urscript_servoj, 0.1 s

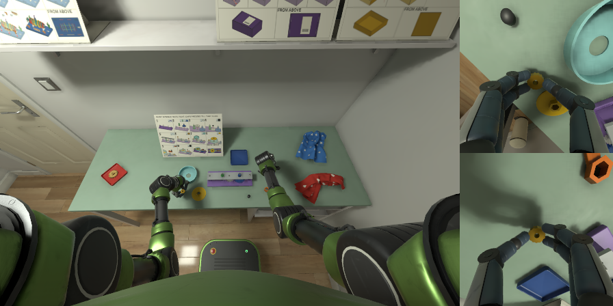R joints -6 14 60 -36 -48 -120, 587 -218 840, 1 0 -100, -80 60 -1, 19, tips 0 -19 145, 12 17 146, -12 16 146. L joints 19 -7 86 38 -60 111, 443 281 842, 0 0 -100, 80 -60 0, 18, tips 0 18 144, 12 -17 147, -12 -16 146. Torso joints 803. Base. Head 0 57. Camera 104 1 1795, 54 0 -84, 0 -100 0
servoj([-0.1006, 0.2493, 1.0540, -0.6245, -0.8443, -2.0865]) # right
rq_move(217) # right
set_thumb([0.000, -0.019, 0.145]) # right
set_index([0.012, 0.017, 0.146]) # right
set_middle([-0.012, 0.016, 0.146]) # right
servoj([0.3233, -0.1203, 1.5013, 0.6549, -1.0428, 1.9358]) # left
rq_move(219) # left
set_thumb([0.000, 0.018, 0.144]) # left
set_index([0.012, -0.017, 0.147]) # left
set_middle([-0.012, -0.016, 0.146]) # left
set_torso([0.803])
set_base([0.000, 0.000, 0.0000])
set_head([0.0010, 1.0002])

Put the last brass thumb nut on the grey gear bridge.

servoj([-0.1720, 0.1796, 1.2734, -0.5880, -1.0085, -2.1223]) # right
rq_move(247) # right
set_thumb([0.000, -0.010, 0.142]) # right
set_index([0.012, 0.010, 0.144]) # right
set_middle([-0.012, 0.009, 0.144]) # right
servoj([0.1678, -0.1001, 1.5691, 0.5733, -1.0268, 2.1415]) # left
rq_move(249) # left
set_thumb([0.000, 0.007, 0.140]) # left
set_index([0.012, -0.007, 0.143]) # left
set_middle([-0.012, -0.007, 0.143]) # left
set_base([0.000, 0.000, -0.0005])
